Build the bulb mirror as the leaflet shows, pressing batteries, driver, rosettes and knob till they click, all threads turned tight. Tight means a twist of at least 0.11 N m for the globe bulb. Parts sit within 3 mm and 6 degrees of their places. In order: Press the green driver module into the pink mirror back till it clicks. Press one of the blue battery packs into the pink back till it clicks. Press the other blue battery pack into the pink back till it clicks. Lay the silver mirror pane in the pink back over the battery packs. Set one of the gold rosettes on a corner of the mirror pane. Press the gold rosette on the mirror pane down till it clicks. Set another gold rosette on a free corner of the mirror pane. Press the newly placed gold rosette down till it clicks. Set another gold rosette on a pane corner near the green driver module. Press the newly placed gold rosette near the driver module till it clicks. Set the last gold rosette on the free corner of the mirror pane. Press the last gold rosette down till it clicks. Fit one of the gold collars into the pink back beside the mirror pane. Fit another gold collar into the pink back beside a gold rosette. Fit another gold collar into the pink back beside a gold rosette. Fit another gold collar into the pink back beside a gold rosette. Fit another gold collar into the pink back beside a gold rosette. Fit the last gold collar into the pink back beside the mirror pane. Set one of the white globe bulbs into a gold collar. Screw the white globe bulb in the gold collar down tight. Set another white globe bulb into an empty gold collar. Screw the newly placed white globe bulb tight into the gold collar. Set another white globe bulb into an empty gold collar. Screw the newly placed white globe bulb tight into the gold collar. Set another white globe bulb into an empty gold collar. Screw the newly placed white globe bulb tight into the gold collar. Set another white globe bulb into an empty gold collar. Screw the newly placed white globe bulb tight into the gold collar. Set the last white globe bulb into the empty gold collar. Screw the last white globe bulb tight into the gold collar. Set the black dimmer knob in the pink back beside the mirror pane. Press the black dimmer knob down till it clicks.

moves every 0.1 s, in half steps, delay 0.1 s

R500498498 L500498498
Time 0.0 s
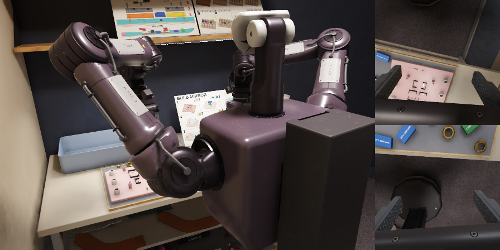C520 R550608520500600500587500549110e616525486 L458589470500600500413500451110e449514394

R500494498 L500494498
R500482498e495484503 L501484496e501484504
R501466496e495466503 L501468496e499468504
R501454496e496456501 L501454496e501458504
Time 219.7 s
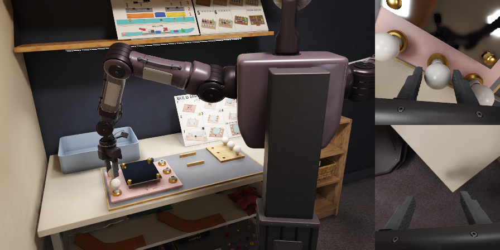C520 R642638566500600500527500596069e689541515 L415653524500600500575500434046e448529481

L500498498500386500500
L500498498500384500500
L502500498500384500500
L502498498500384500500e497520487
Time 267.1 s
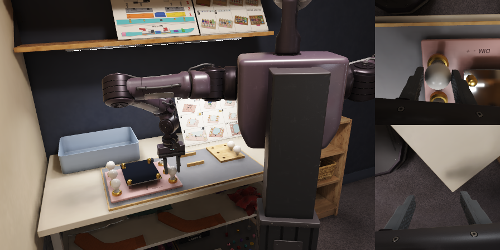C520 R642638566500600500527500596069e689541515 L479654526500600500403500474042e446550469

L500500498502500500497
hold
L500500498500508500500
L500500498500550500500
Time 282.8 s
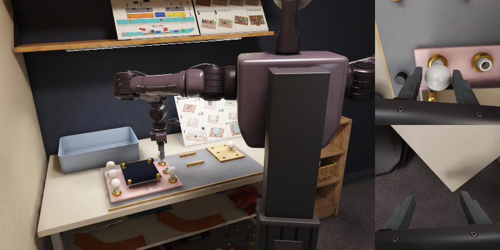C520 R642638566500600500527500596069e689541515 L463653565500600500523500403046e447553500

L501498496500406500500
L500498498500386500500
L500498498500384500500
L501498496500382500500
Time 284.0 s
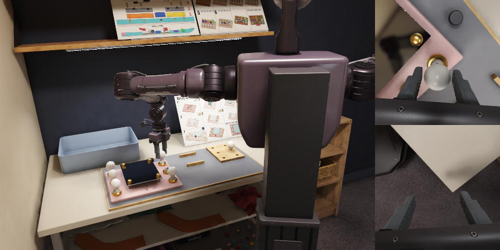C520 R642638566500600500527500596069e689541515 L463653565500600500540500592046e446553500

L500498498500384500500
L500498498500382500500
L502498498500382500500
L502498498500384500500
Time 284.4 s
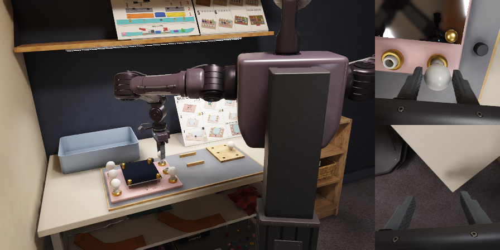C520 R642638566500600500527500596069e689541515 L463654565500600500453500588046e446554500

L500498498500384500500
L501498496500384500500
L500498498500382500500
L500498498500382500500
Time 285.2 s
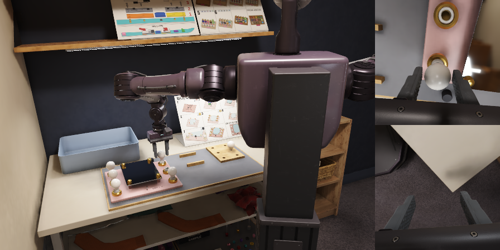C520 R642638566500600500527500596069e689541515 L463654565500600500410500457046e447554500

L501498496502500500497
hold
L502498498500502500497
L502498498
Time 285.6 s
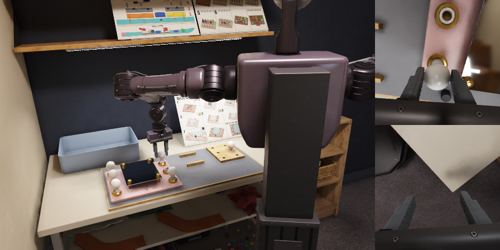C520 R642638566500600500527500596069e689541515 L463653565500600500410500457039e446554500

L500498498500508500500
L500498498500550500497
L500498498500594500500
L500498498500612500500
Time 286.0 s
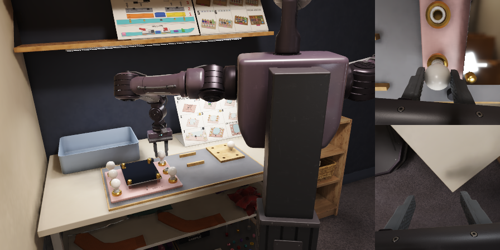C520 R642638566500600500527500596069e689541515 L463654565500600500402500482038e446554500

L500498498500616500500
L500498498500618500500
L500498498500618500500
L500498498500616500500
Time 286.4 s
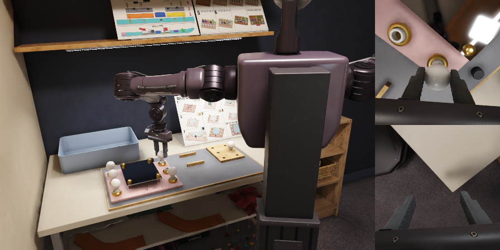C520 R642638566500600500527500596069e689541515 L463654565500600500424500565038e446554500

L500498498500616500500
L500498498502618500500
L500498498502618500500
L500498498500616502500
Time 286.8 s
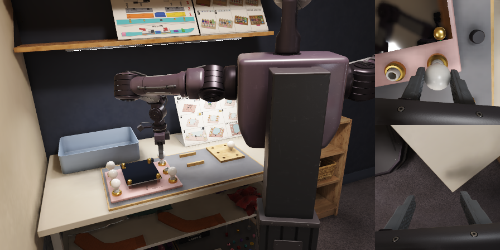C520 R642638566500600500527500596069e689541515 L463654565500600500504500600038e446554500

L500498498500616500500
L500498498500616500500
L500498498502618500500
L500498498502618500500e501498504
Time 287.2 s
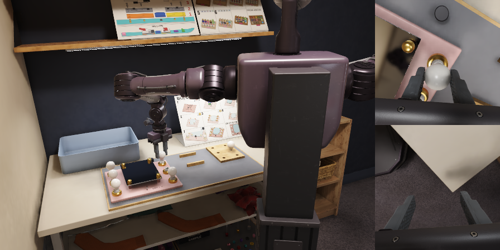C520 R642638566500600500527500596069e689541515 L463654565500600500580500560038e447554500

L500498498500618500500
L500498498500616500500
L500498498502616500500
L500498498502618500500
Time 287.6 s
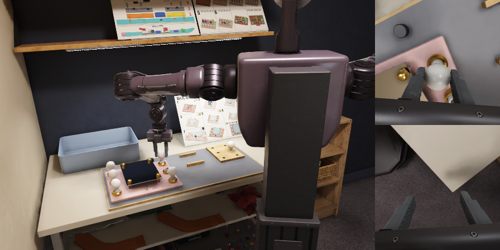C520 R642638566500600500527500596069e689541516 L463654565500600500597500475038e447554500

L500498498500616500500
L500498498500618500500
L500498498502610500508
L500498498502568500500
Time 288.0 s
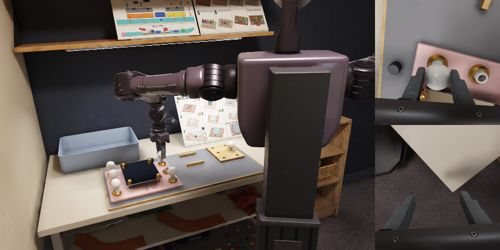C520 R642638566500600500527500596069e689541516 L463654565500600500541500409038e447554500

hold
hold
L500498498500500502500
L502498498
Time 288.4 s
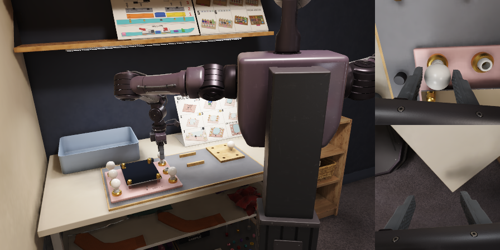C520 R642638566500600500527500596069e689541516 L463654565500600500523500403046e446554500

L504498499502492500500
L502498498502450500500
L501498496500406500500
L503498497500388500500
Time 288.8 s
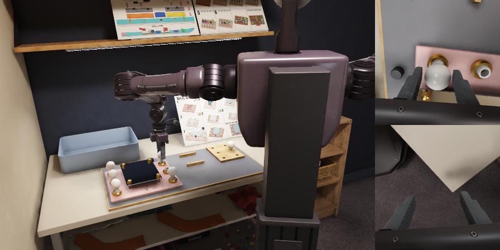C520 R642638566500600500527500596069e689541516 L463654565500600500548500412046e447554500

L502498498500384500500
L500498498500382500500
L500498498500382500500
L501498496502384500500
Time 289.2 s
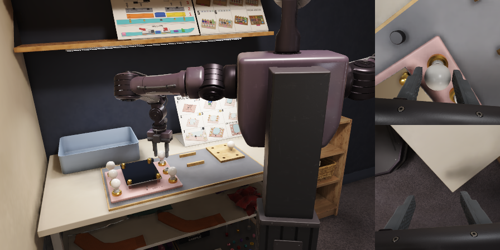C520 R642638566500600500527500596069e689541516 L463654565500600500598500482046e447554500

L503498497502384500500
L502496498500382500500
L502498498500384500500
L500500498500384500500
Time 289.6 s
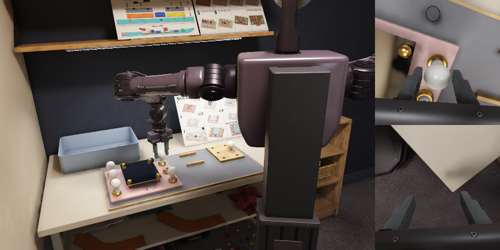C520 R642638566500600500527500596069e689541516 L463654565500600500576500565046e447554500

L500498498500384500500
L500496498500382500500e499502504
L503498497500382500500
L502498498502384500500
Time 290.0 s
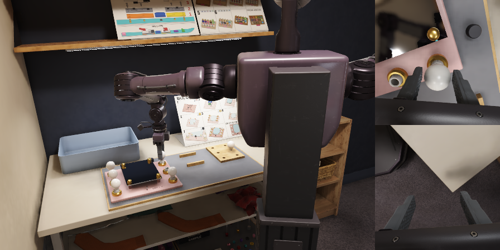C520 R642638566500600500527500596069e689541516 L463654565500600500496500600046e447554500

L500498498500384500500
L500498498500382500500
L503498497500382500500
L502498498500384500500
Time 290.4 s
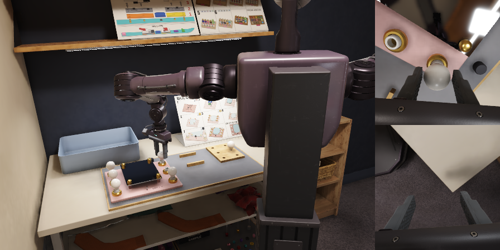C520 R642638566500600500527500596069e689541516 L463654565500600500420500559046e447554500

L500498498500384500500
L501498496500382500500
L501498496500390500500e499502504
L502498498500432500500
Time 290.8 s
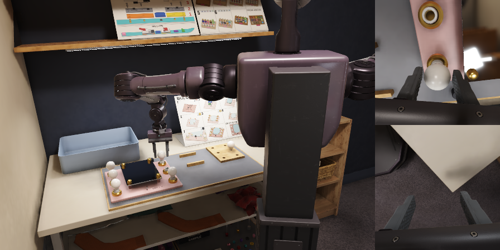C520 R642638566500600500527500596069e689541516 L463654565500600500403500475046e447554500

hold
hold
L501498496
L501498496500500500497
L500498498502500500496
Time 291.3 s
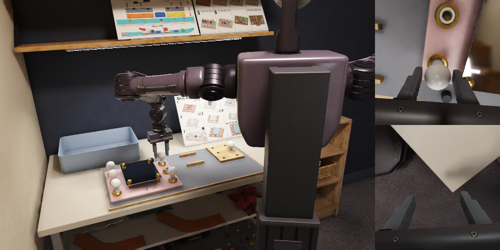C520 R642638566500600500527500596069e689541516 L463654565500600500410500457046e447554500

hold
L503498497500500500497
hold
L500498498500500500497
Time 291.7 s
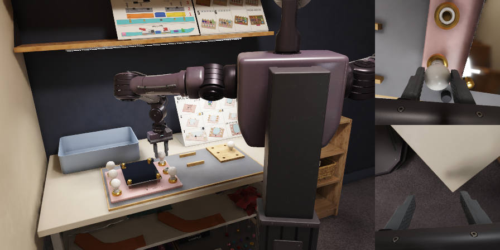C520 R642638566500600500527500596069e689541516 L463654565500600500410500457039e447554500

hold
hold
L500498498500508500500
L500498498500550500500
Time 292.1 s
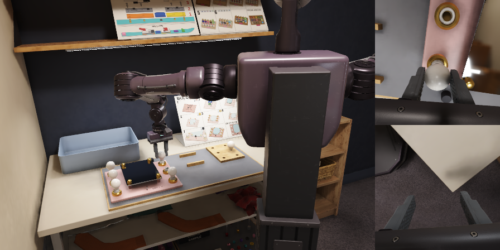C520 R642638566500600500527500596069e689541516 L463654565500600500409500457038e447554500

L500498498500594500500
L500498498502612500500
L502498498502616500500
L502498498500618502500
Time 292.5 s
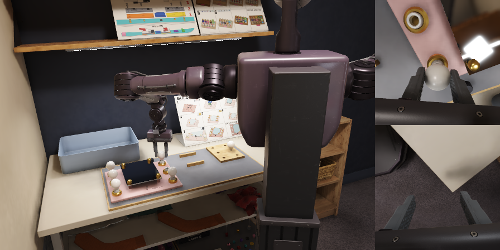C520 R642638566500600500527500596069e689541516 L463654565500600500403500525038e446554500

L502498498500618502500
L502498498500618500500
L502498498500618500500
L502498498500616500500
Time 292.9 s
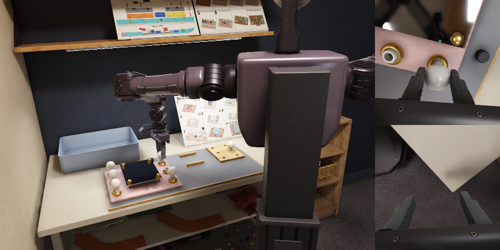C520 R642638566500600500527500596069e689541516 L463654565500600500460500592038e447554500

L502498498500616500500
L502498498500616500500
L502498498500618500500
L502498498500618500500
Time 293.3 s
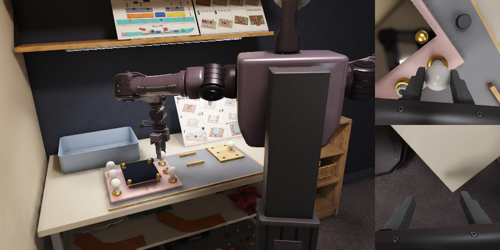C520 R642638566500600500527500596069e689541516 L463654565500600500546500589038e447554500

L502498498500618500500
L500498498500616500500
L501498496500616500500
L501498496500618500500
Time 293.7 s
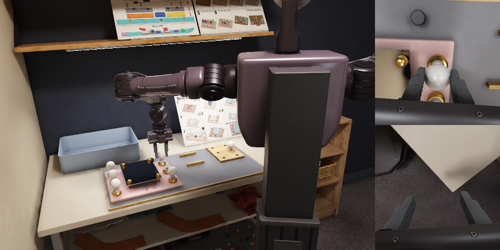C520 R642638566500600500527500596069e689541516 L463654565500600500598500520038e447554500

L500498498500618500500
L500498498500616500500
L500498498500618500500
L500498498500618500500
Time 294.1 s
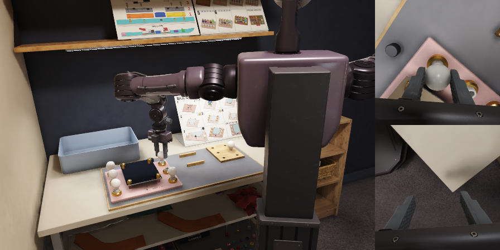C520 R642638566500600500527500596069e689541515 L463655565500600500576500435038e447554500

L500498498500608500508
L500498498500566500500
L500498498502524500500
hold
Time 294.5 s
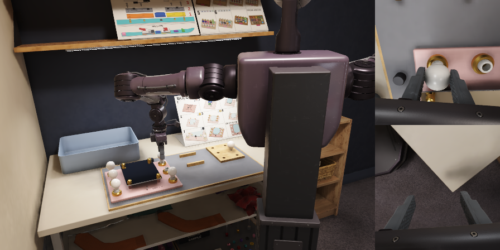C520 R642638566500600500527500596069e689541516 L463655565500600500523500403042e447555500

L503498497500490500500
L502498498500448500500
L502498498500406500500
L500498498500388500500
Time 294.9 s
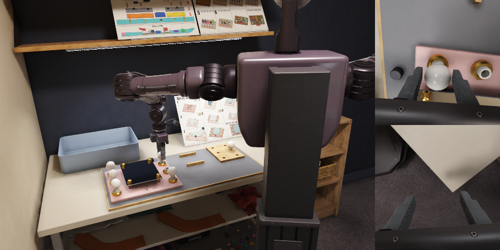C520 R642638566500600500527500596069e689541516 L463655565500600500548500412046e447554500

L501498496500384500500
L503498497500382500500
L502496498500382500500
L500498498500384500500
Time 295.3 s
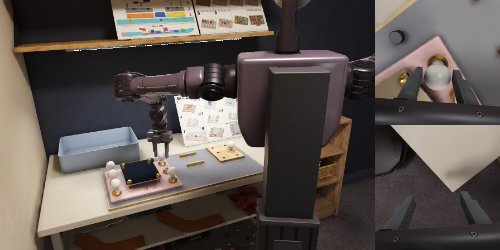C520 R642638566500600500527500596069e689541516 L463655565500600500598500482046e447555500

L501498496500384500500
L503498497500384500500
L502498498502382500500
L502498498502382500500
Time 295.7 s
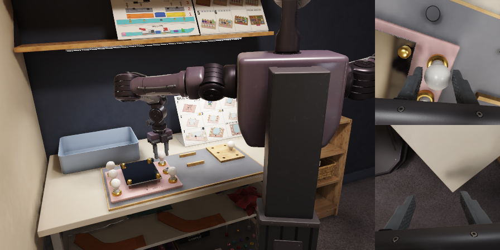C520 R642638566500600500527500596069e689541516 L463655565500600500576500565046e447555500

L501498496500384500500
L500498498500384500500
L500498498500382500500
L500498498500382500500
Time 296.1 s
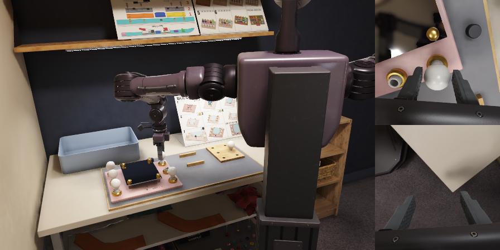C520 R642638566500600500527500596069e689541516 L463655565500600500496500600046e447555500

L503498497500384500500
L503498497500384500500
Re495500503 L502498498500384500500e501498506
L500498498500384500500
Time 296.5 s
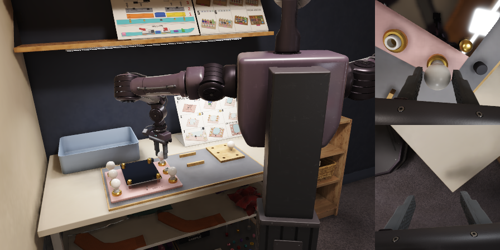C520 R642638566500600500527500596069e689541516 L463655565500600500420500560046e447555500

L500496500502382500500
L501500494500382500500
L502496498500390500497
L502498498500434500500
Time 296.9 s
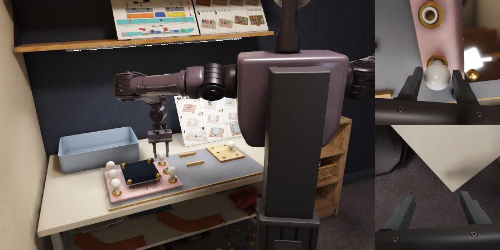C520 R642638566500600500527500596069e689540516 L463655565500600500403500475046e447554500

L500498498500478500496
hold
L502498498502500500497
hold
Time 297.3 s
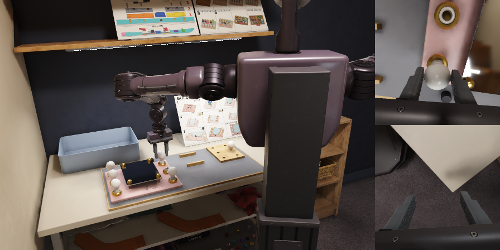C520 R642638566500600500527500596069e689540516 L463655565500600500410500457039e447554500

L503498497500500500497
hold
L503498497500508500500
L503498497500550500500
L501498496500594500500
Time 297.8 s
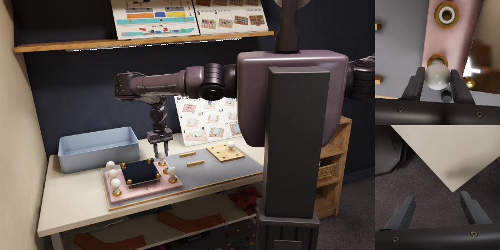C520 R642638566500600500527500596069e689540516 L463655565499600500409500459038e447554500

L501500496500614500500
L501500496500616500500
L501500496500616500500
L500500498500618500500
